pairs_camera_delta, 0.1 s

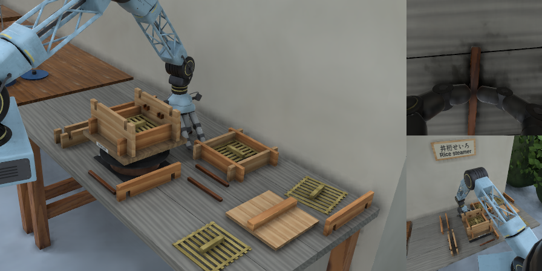R -96 -5 1803, -4 90 44, 57 38 -73, 7, tips 0 -17 158, 30 125 157, 0 13 160, -30 121 160. Base. Camera 847, 6 -88 -46

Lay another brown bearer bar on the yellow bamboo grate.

position x=+0 y=+0 z=+0 grip=-2 thumb thumb_x=+0 thumb_y=+1 thumb_z=-1 index index_x=+0 index_y=-2 index_z=+2 middle middle_x=+0 middle_y=-3 middle_z=-2 ring ring_x=+0 ring_y=+2 ring_z=-2 | base forward=+0 left=+0 turn_left=+0.0
